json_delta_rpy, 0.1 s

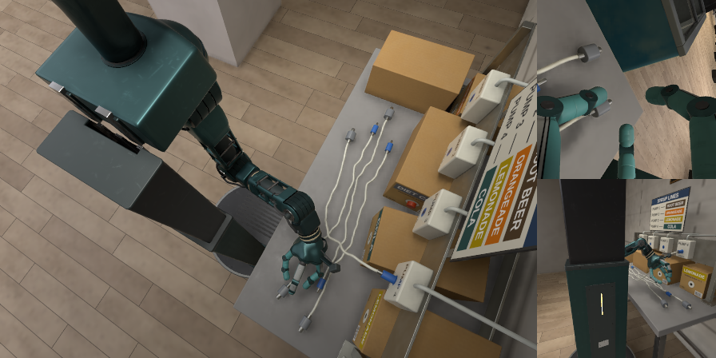R -133 -342 135, -83 -7 -55, -36 83 43, 49, tips 0 -33 152, 28 16 152, -28 16 152. Base. Camera -120 -365 1028, 23 26 -94, 50 -86 -11

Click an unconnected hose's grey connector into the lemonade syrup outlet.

{"arm": {"position": {"x": 0.8, "y": 4.2, "z": -12.3}, "rotation": {"roll": 0.4, "pitch": -0.1, "yaw": -3.8}}}
